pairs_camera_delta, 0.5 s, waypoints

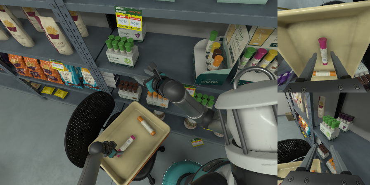R 13 -79 689, -45 -33 83, 81 -54 22, 47. L -117 324 888, 29 32 90, -73 -54 43, 47. Camera 1600, -11 -52 -85

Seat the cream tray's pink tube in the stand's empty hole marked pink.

R: position x=+0 y=+0 z=+0 | L: position x=+18 y=+20 z=+51 rotation rx=+0.0 ry=+0.0 rz=+0.1
